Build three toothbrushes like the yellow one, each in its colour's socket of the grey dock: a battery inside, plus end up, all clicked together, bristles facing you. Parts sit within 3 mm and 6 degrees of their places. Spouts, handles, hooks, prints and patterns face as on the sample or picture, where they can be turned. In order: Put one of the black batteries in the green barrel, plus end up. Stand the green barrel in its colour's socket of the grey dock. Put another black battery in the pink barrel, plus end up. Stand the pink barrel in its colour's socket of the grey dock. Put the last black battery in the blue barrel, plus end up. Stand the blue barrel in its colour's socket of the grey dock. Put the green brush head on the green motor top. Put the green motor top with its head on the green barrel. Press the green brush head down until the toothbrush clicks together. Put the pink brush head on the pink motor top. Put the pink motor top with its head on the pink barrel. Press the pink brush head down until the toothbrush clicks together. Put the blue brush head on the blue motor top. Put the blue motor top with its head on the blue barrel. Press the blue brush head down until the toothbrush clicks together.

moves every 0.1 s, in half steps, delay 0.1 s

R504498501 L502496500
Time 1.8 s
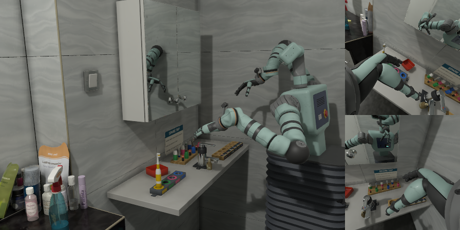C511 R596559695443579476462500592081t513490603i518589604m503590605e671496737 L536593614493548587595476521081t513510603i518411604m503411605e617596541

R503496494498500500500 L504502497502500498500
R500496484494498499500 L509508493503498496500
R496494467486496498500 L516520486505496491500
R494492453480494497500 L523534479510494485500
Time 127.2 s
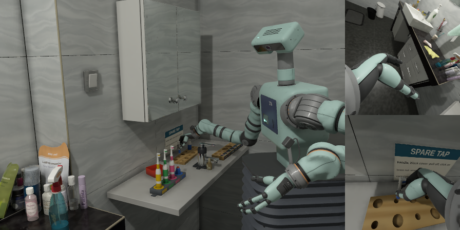C511 R508637713447580471452500588000t513531604i513548605m506538553e600615661 L546591445435537566550455574081t513510603i518411604m503411605e660562443

R514464518500534500500
R517464522500536500500t502511496i502489496
R524460533500536500500
R528456546500536500500
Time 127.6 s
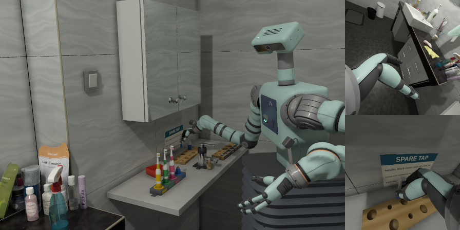C511 R511631718442580484474500596000t513531604i514548605m506538553e599617658 L546591445435537566550455574081t513510603i518411604m503411605e660562443

R531458558500534500500
R534466567500534500500
R532474567500536498500
R530480564502536498500
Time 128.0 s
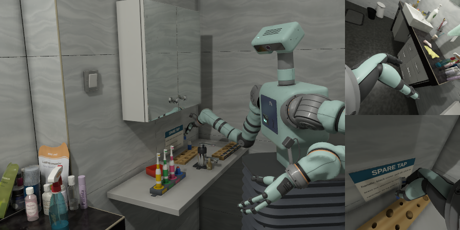C511 R519623734440580501503501600000t513531604i514548605m506538553e594615660 L546591445435537566550455574081t513510603i518411604m503411605e660562443

R526486560502536500500
R522490551500536500500
R515494538500534498500
R511500526502534498500
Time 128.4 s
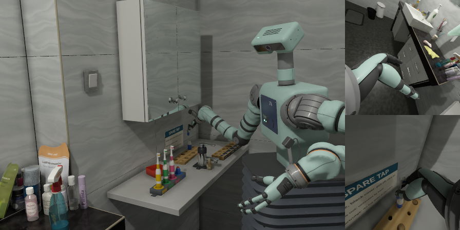C511 R523621744441580515526501597000t513531604i514548605m506538553e588613661 L546591445435537566550455574081t513510603i518411604m503411605e660562443

R506504515502532498500
R503508508500528500500
R501508504500520500500
R500508502500514500500
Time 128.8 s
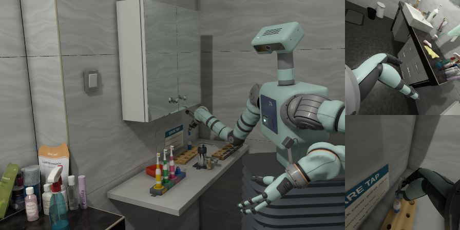C511 R524623747446580528546500589000t513531604i514548605m506538553e582613659 L546591445435537566550455574081t513510603i518411604m503411605e660562443

hold
hold
hold
R501498496504500499500
R501500494506500497500
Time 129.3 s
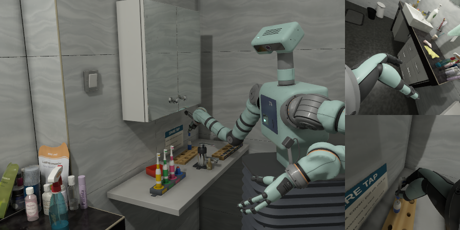C511 R524624747447580530548499588000t513531604i514548605m506538553e581613658 L546591445435537566550455574081t513510603i518411604m503411605e660562443

R499506496504500497500
R500512498504500499500
R502516498
R502516500
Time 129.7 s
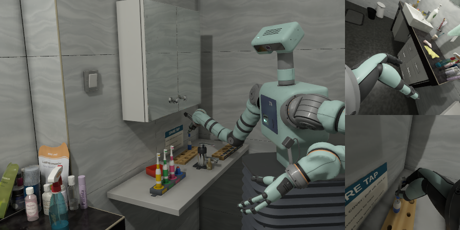C511 R524627746448579532548495588000t513531604i514548605m506538553e582614657 L546591445435537566550455574081t513510603i518411604m503411605e660562443

R500516500
R500514500
hold
hold
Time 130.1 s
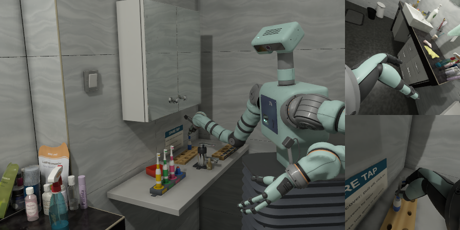C511 R524629746448579533548495588000t514531604i514548605m506538553e583615657 L546591445435537566550455574081t513510603i518411604m503411605e660562443

hold
Rt501505498i501494498
Rt499500500i500499500
Rt500499500i500501500
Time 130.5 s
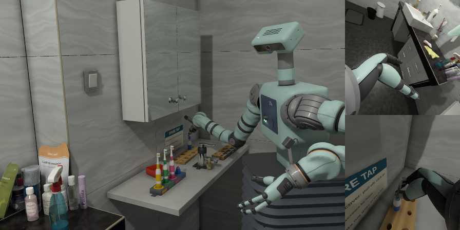C511 R524630746448579533548495588000t514531604i514548605m506538553e583615657 L546591445435537566550455574081t513510603i518411604m503411605e660562443

Rt500499500i500502500
Rt500498500i500502500
Rt500498500i500503500
Rt500495500i499505500m500499504
Rm500498506
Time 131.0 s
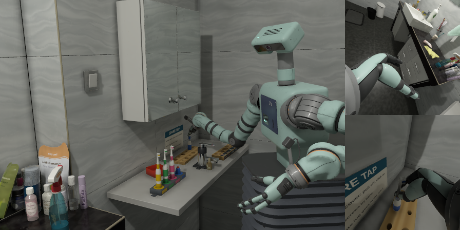C511 R524630746448579532548496588004t513528604i514552605m506538553e583615657 L546591445435537566550455574081t513510603i518411604m503411605e660562443

Rt499496500m500498506
Rm500500505
R506494497m500500504
R517488492m500500502
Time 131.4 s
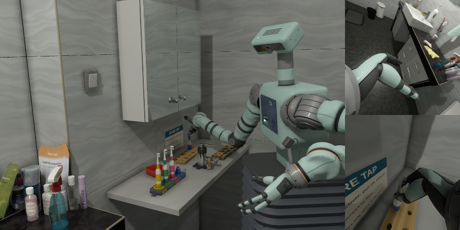C511 R524630746448579532548496588010t513524604i513555605m506536560e583615656 L546591445435537566550455574081t513510603i518411604m503411605e660562443

R525488491500494500500t500494500i500506500m500500502
R531492494498484498500t500492500i499508500
R530502502496476497500
R524516513494470499500e559494530
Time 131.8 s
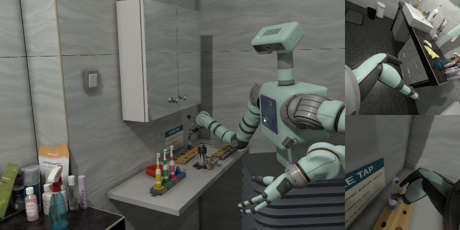C511 R530628744447580528541496591018t513518604i513561605m506536562e591617657 L546591445435537566550455574081t513510603i518411604m503411605e660562443

R514520516494466501500i500501500
R506516515496464499500
R502510512496462499500
R499508510498462500500
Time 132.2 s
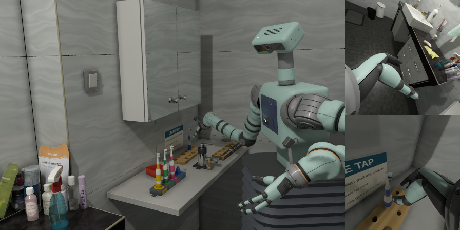C511 R532633747442581508513499599021t513516604i513563605m506536562e601613665 L546591445435537566550455574081t513510603i518411604m503411605e660562443

R499506510500464500500
R499506510498464500500
R499504508498466500500
R497504508500468500500
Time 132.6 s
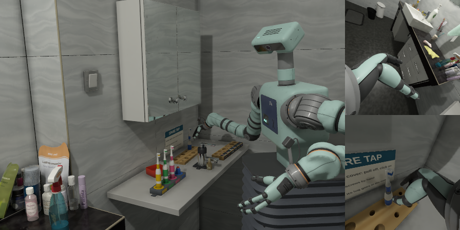C511 R532635749443581491486500599021t513516604i513563605m506536562e607607672 L546591445435537566550455574081t513510603i518411604m503411605e660562443

R499502508500474500500
R499500504500484500500
R500498500500490500500
hold
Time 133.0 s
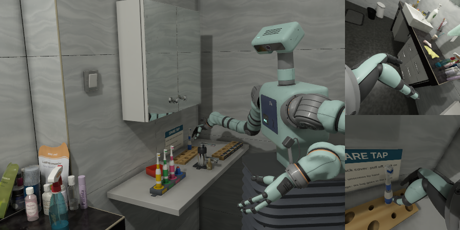C511 R531636750444581483472500596021t513516604i513563605m506536562e607603676 L546591445435537566550455574081t513510603i518411604m503411605e660562443

hold
hold
R490510497
R481522493
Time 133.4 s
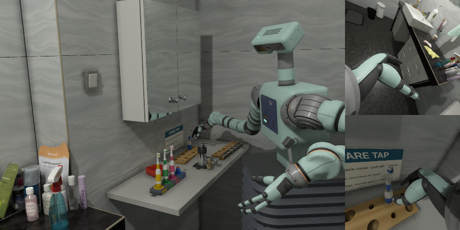C511 R530637749444581483471500596021t513516604i513563605m506536562e606603676 L546591445435537566550455574081t513510603i518411604m503411605e660562443

R475530493
R473534490
R477530491
R485520494
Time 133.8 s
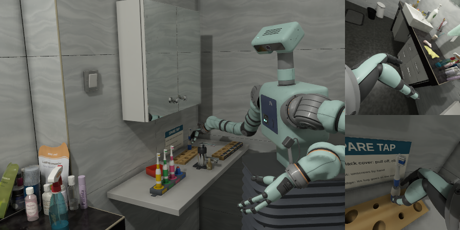C511 R525644748444581483471500596021t513516604i513563605m506536562e601605674 L546591445435537566550455574081t513510603i518411604m503411605e660562443

R492510497500502500500
hold
hold
Rt500502500i500497500
Rt500505500i500495500
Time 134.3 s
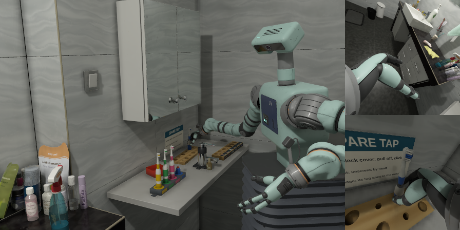C511 R524646747444581484472500596021t513516604i513563605m506536562e600605674 L546591445435537566550455574081t513510603i518411604m503411605e660562443

Ri500495500
Rt500504500i500495500
Rt500503500i500495500
Rt500503500i500494500
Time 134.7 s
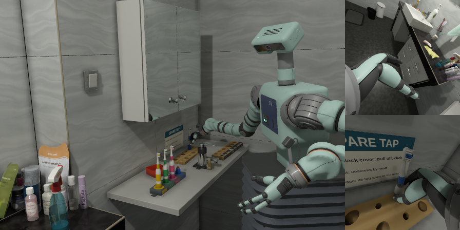C511 R524646747444581484472500596013t513521604i513556606m506536562e600605674 L546591445435537566550455574081t513510603i518411604m503411605e660562443

Rt500499500i500498499
Rt500507499i501492498m500500499
Rt501515496i502486495m500500497
Rt502521493i503482493
Rt502520494m500500497
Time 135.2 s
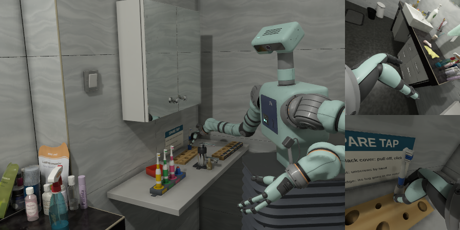C511 R524646747444581484472500596010t513522604i513554605m506536560e600605674 L546591445435537566550455574081t513510603i518411604m503411605e660562443

Rt502520494i503481494m500500497
Ri503481493
Rm500500497
hold
R500494500
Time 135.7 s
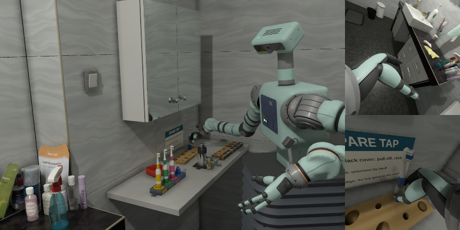C511 R524645747444581484472500596010t513522604i513554605m506537556e600605674 L546591445435537566550455574081t513510603i518411604m503411605e660562443

R500484500m500500498
R500470498
R497450490
R495438475500504500500m500501498
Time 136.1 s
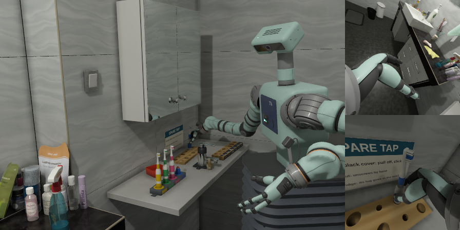C511 R524638746444581484472500596010t513522604i513554605m506537554e602605674 L546591445435537566550455574081t513510603i518411604m503411605e660562443

R489440446500508500500
R482450419500510500500
R480460403500512500500
R481466399500512500500
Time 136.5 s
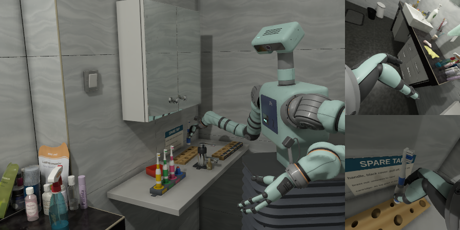C511 R520628728443582489481500598011t513522604i513554605m506538553e606611667 L546591445435537566550455574081t513510603i518411604m503411605e660562443

R481470399500512502500
R479472398498514502500
R479474396498514500500
R479474396498512500500
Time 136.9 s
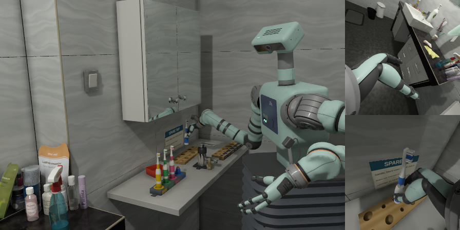C511 R516622706442581496492500600011t513522604i513554605m506538553e602620653 L546591445435537566550455574081t513510603i518411604m503411605e660562443

R479476396500512500500
R479478396500514500500
R479478396498514498500e469512445
R480480394498514498500e482504471
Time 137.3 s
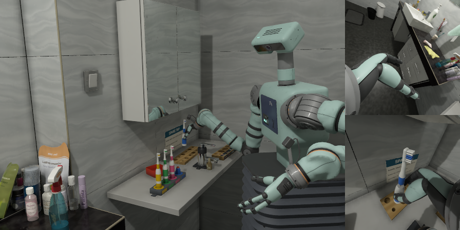C511 R513618687442581501501500600011t513522604i513554605m506538553e595624639 L546591445435537566550455574081t513510603i518411604m503411605e660562443

R479484396498516500500e481502477
R480488394498518500500e473502472
R480496394498520498500e467502461
R480502394500522498500e462502437
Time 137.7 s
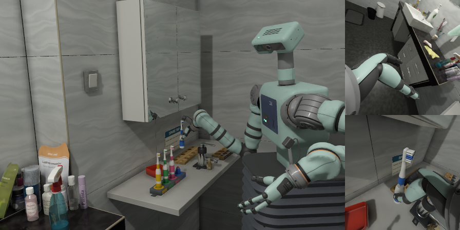C511 R508616662443581511518500598011t513522604i513554605m506538553e590625632 L546591445435537566550455574081t513510603i518411604m503411605e660562443

R480510394500524500500e463500414
R481518397498524500500e470496417
R483534415498524500500e479494445
R486546438500522500500e488494472
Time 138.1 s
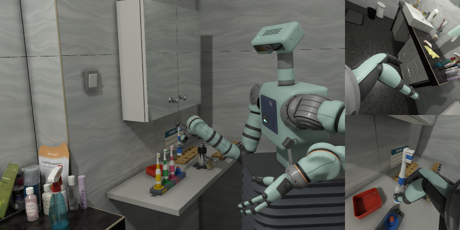C511 R504620643445581520534500594011t513522604i513554605m506538553e584624617 L546591444435537566550455574081t513510603i518411604m503411605e660562443

R492544467498514500500e495498493
R498532488498506500500e502500502
R500516498
hold
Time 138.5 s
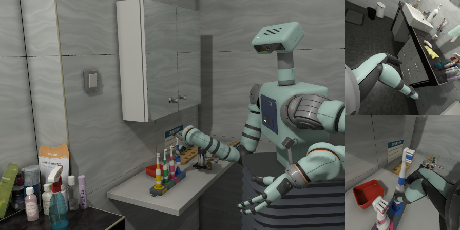C511 R503628638447581524541500591011t513522604i513554605m506538553e583624616 L546591445435537566550455574081t513510603i518411604m503411605e660562443

hold
hold
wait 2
R501498504
hold
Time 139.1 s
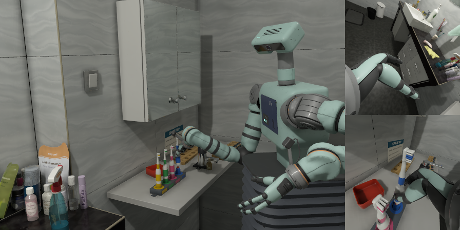C511 R503628638447581524540500591011t513522604i513554605m506538553e583624616 L546591445435537566550455574081t513510603i518411604m503411605e660562443

R501498504
hold
R502498502
hold
R502500500498502502500
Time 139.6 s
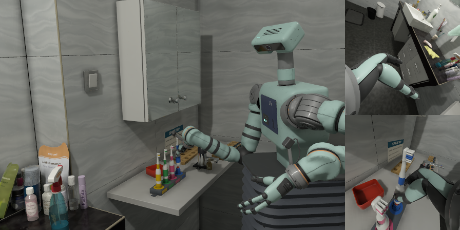C511 R503628638447581524541500591011t513522604i513554605m506538553e584624616 L546591445435537566550455574081t513510603i518411604m503411605e660562443

R500504500496506501500e496500499
R500512502
R500518502
R502520502
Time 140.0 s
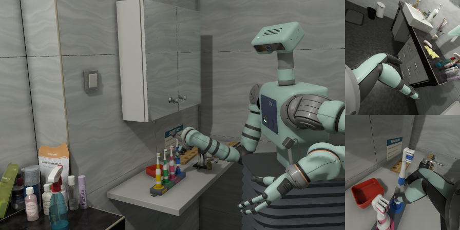C511 R503631638447581524543502590011t513522604i513554605m506538553e584624617 L546591445435537566550455574081t513510603i518411604m503411605e660562443

R502520502
R502520502
R502516502t501515496i502486496
Rt500505499i501495499
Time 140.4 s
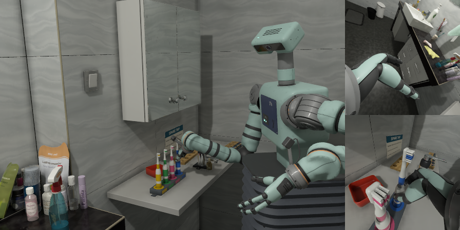C511 R503635639447581524543501590011t513522604i513554605m506538553e585625618 L546591445435537566550455574081t513510603i518411604m503411605e660562443

R502504500t499500500i500501500
Rt499499500i500501500
Rt499498500i500502500
Rt499498500i500502500
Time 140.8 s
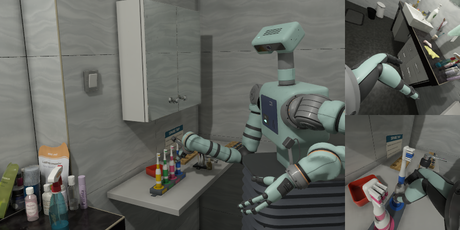C511 R503635638447581524543502590014t514520604i513556605m506538553e585625618 L546591445435537566550455574081t513510603i518411604m503411605e660562443

R500500502t499494500i500506500m500500502
Ri500506500m500499505
Rt500497500
Rm499500505
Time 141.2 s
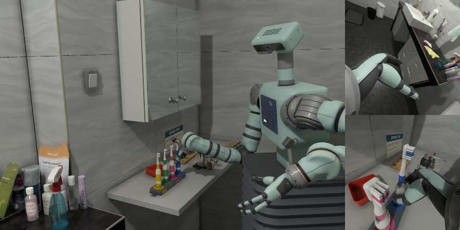C511 R503636638447581524543502590022t513515604i513562605m506537557e585625618 L546591445435537566550455574081t513510603i518411604m503411605e660562443

Rm499500505
hold
Rm500500503
hold
hold
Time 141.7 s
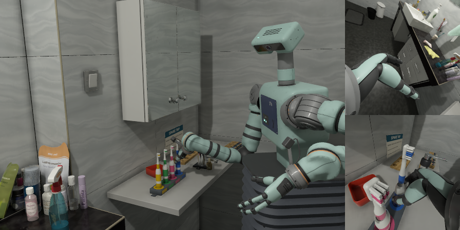C511 R503636638447581524543502590022t513515604i513563605m505537562e585625618 L546591445435537566550455574081t513510603i518411604m503411605e660562443

R508488499
R517474496498498500500t500503500i500497500
R525462495499490496500t500505500i500495500
R529454494499482492500t500505500i500495500e514502502
R527454497497476490500t500505500i500495500e511502509
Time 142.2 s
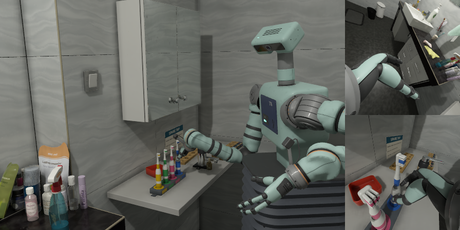C511 R508628637448583519536501593016t513519604i513559605m505537562e588625616 L546591445435537566550455574081t513510603i518411604m503411605e660562443

R524458501496470485500t500504500i500495500e508502513
R522460503498468484500t500504500i500495500e505502511
R520458503498468484500t500504500i500495500
R516456502498468484500t499504500i500494500
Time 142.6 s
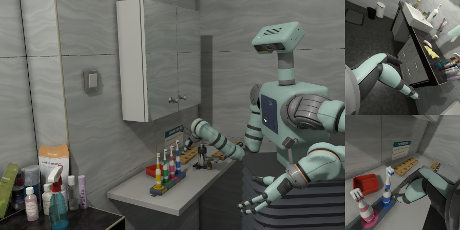C511 R513620636455589506513501599009t513524605i513553606m505537562e589625618 L546591445435537566550455574081t513510603i518411604m503411605e660562443

R514454502498468482500t500504500i501494500
R510448503501472478500t500505500i501494500e458488478
R503444504501474476500t500505500i501494500e441482470
R495442505503474476500t500505500i501494500e433472455
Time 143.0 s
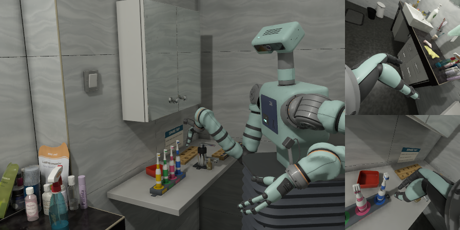C511 R515609636470595497491501600000t513529605i514547606m505537562e580623614 L546591445435537566550455574081t513510603i518411604m503411605e660562443

R487444506505474476500t500505500i500495499e430464446
R467454508505472476500t500505500e428462466
R448468509504470482500t500505500e434466497
R448490511503470494500t500505499i501496499
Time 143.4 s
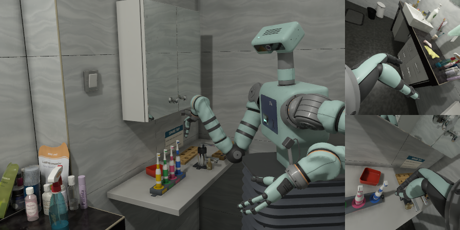C511 R511600637485599495472501596000t513532605i514542605m505537562e565615607 L546591444435537566550455574081t513510603i518411604m503411605e660562443

R458512511499474504500m500500498
R475522507499482506500
R490522503497490506500t500504498m500500497
R498514502497494504500
